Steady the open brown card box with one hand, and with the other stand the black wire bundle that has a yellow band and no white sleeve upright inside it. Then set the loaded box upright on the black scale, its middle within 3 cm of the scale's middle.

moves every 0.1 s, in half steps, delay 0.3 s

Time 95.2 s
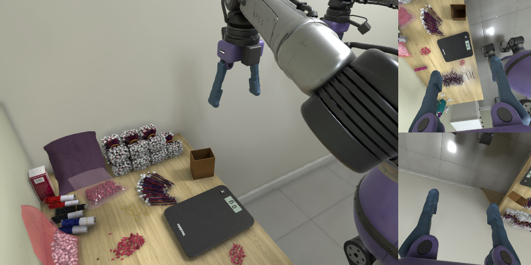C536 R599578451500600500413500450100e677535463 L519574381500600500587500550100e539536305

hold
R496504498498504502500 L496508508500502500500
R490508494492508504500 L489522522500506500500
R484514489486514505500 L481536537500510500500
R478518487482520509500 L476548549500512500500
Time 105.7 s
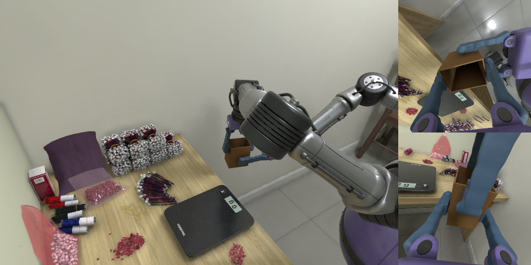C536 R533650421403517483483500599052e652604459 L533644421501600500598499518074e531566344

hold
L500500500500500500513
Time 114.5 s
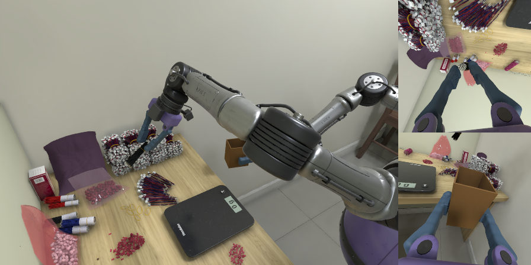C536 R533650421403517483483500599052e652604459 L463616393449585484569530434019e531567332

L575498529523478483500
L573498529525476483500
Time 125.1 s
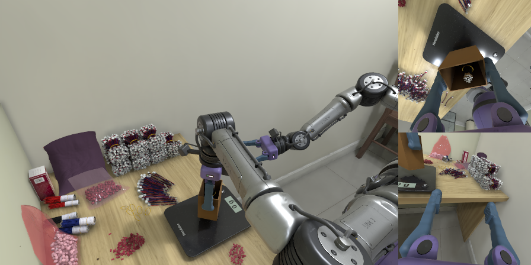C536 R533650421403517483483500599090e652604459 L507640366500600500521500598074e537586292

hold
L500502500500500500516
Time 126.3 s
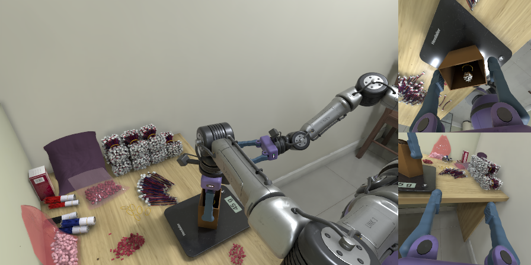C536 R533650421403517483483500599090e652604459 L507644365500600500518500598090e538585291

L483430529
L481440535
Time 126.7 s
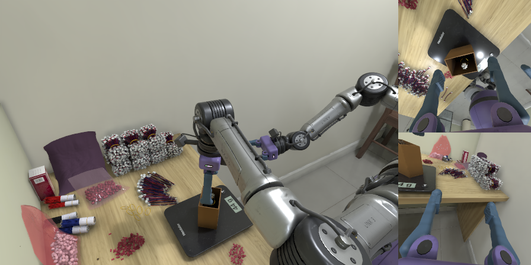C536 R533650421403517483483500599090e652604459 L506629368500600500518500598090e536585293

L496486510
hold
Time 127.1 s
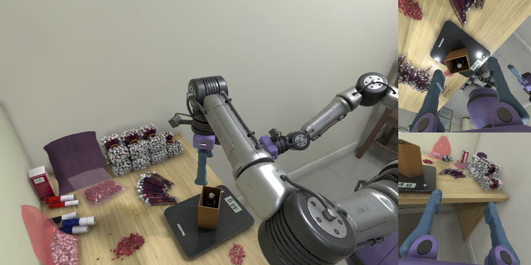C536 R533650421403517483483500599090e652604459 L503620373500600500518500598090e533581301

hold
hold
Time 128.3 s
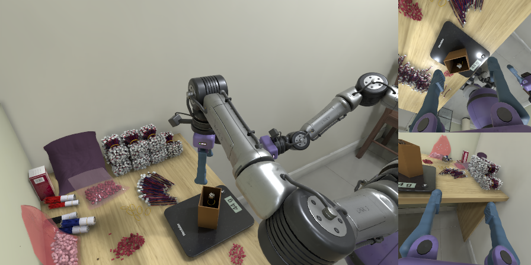C536 R533650421403517483483500599090e652604459 L503621373500600500518500598090e533581301

hold
hold
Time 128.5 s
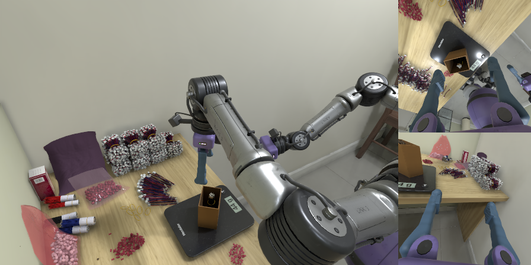C536 R533650421403517483483500599090e652604459 L503621373500600500518500598090e533581301

done
